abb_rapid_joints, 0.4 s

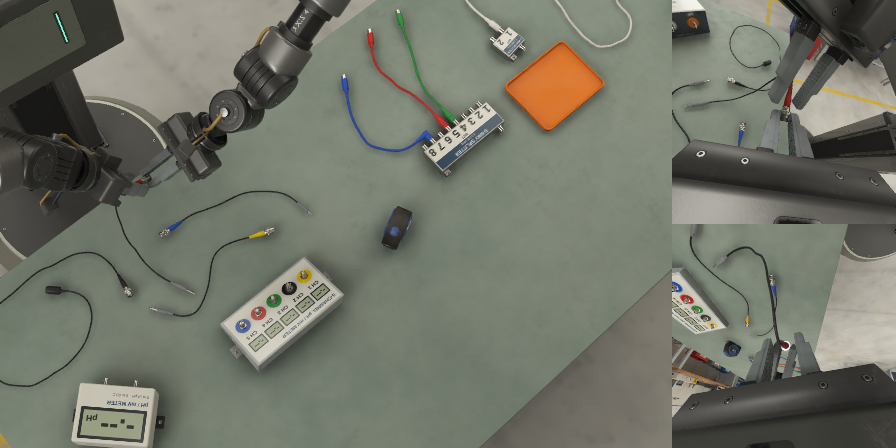R joints 126 5 -121 133 -25 -14 -74, 375 45 164, 15 51 -85, -94 -18 -28, 30. L joints -66 138 46 133 -7 11 89, 375 80 154, -13 -79 -60, -98 3 18, 13. Torso joints 715. Camera 1001 -91 1748, -22 23 -95, 57 82 6
T_ROB_R: MoveAbsJ [126.3,5.1,-121.0,132.9,-25.5,-13.8,-74.2], vmax, fine, tool0;
T_ROB_R: g_MoveTo 29.7;
T_ROB_L: MoveAbsJ [-65.7,138.1,45.8,132.5,-6.6,10.9,89.3], vmax, fine, tool0;
T_ROB_L: g_MoveTo 13.2;
Set_torso [715.0];

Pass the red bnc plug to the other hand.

T_ROB_R: MoveAbsJ [126.3,5.1,-121.0,132.9,-25.5,-14.1,-74.1], vmax, fine, tool0;
T_ROB_R: g_MoveTo 0.0;
T_ROB_L: g_MoveTo 0.1;
